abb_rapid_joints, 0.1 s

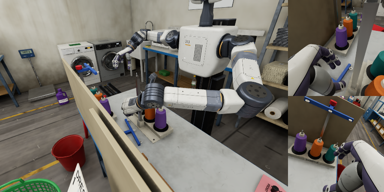R joints 41 92 -37 140 -126 57 -105, 459 -301 239, 25 21 -94, 96 -18 21, 73, tips 15 3 124, 24 91 126, 6 91 125, -10 40 66, -22 39 59. L joints 67 35 -68 81 105 -58 -5, 587 52 139, -35 -39 -85, -69 72 -5, 36, tips 15 -21 125, 24 -73 125, 6 -72 126, -10 -40 66, -21 -39 59. Torso joints 658. Camera 857 555 535, -48 -73 -49, -82 57 -4
T_ROB_R: MoveAbsJ [41.2,92.0,-37.2,139.9,-126.3,57.1,-105.0], vmax, fine, tool0;
T_ROB_R: g_MoveTo 73.4;
T_ROB_R: Set_thumb [14.9,2.5,124.5];
T_ROB_R: Set_index [24.0,91.0,125.6];
T_ROB_R: Set_middle [6.1,90.9,125.1];
T_ROB_R: Set_ring [-9.8,39.8,65.6];
T_ROB_R: Set_little [-21.5,39.2,59.1];
T_ROB_L: MoveAbsJ [67.1,35.4,-68.0,80.6,105.0,-57.5,-4.5], vmax, fine, tool0;
T_ROB_L: g_MoveTo 36.5;
T_ROB_L: Set_thumb [15.3,-21.0,124.5];
T_ROB_L: Set_index [24.1,-72.6,125.4];
T_ROB_L: Set_middle [6.4,-72.3,125.6];
T_ROB_L: Set_ring [-9.8,-39.9,65.8];
T_ROB_L: Set_little [-21.4,-39.0,59.4];
Set_torso [658.4];

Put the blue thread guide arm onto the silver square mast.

T_ROB_R: MoveAbsJ [41.2,92.1,-37.2,139.9,-126.3,57.0,-105.0], vmax, fine, tool0;
T_ROB_R: Set_thumb [14.9,2.8,124.5];
T_ROB_R: Set_index [23.9,91.4,125.4];
T_ROB_R: Set_middle [6.1,91.1,125.1];
T_ROB_R: Set_ring [-9.8,39.8,65.8];
T_ROB_R: Set_little [-20.9,39.0,58.3];
T_ROB_L: MoveAbsJ [68.0,30.8,-68.4,73.9,104.9,-62.3,-16.0], vmax, fine, tool0;
T_ROB_L: g_MoveTo 36.4;
T_ROB_L: Set_thumb [15.4,-21.0,124.5];
T_ROB_L: Set_middle [6.5,-73.0,125.5];
T_ROB_L: Set_ring [-9.9,-39.9,65.3];
T_ROB_L: Set_little [-20.8,-39.1,58.7];
